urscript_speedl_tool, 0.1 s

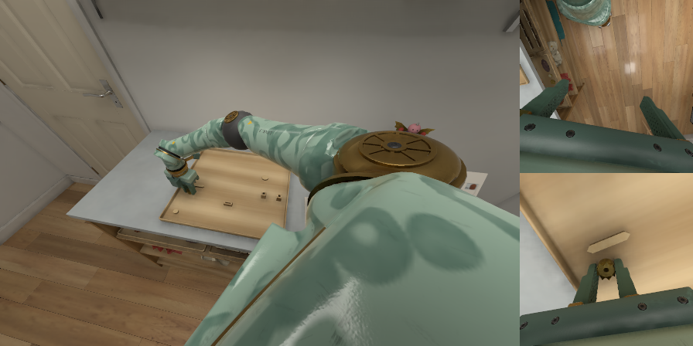R -291 584 427, 1 100 0, 94 -1 -34, 25. L -397 225 -123, 0 100 0, -57 0 -82, 110. Base. Head -55 48. Camera 601, 0 74 67, 100 0 0

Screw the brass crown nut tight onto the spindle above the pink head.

speedl(in_tool([0.001, -0.002, -0.042, 0.00, 0.00, 0.00]), a=5) # right
rq_move(254) # right
speedl(in_tool([0.000, 0.000, 0.000, 0.00, 0.00, 0.00]), a=5) # left
rq_move(0) # left
set_base([0.000, 0.000, 0.00])
set_head([0.00, 0.00])
